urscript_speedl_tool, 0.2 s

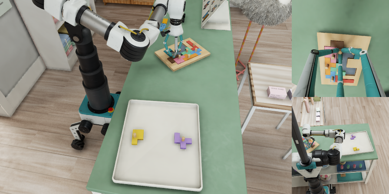R 129 804 1029, 0 100 0, -10 0 100, 8, tips 0 -11 199, 8 5 199, -9 5 198. Base. Camera 1660, -3 75 66, 100 3 0

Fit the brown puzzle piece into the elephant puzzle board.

speedl(in_tool([-0.003, 0.000, 0.006, 0.00, 0.00, 0.00]), a=5)
rq_move(255)
set_thumb([0.000, 0.000, 0.000])
set_index([0.000, 0.000, 0.000])
set_middle([0.000, 0.000, 0.000])
set_base([0.000, 0.000, 0.00])
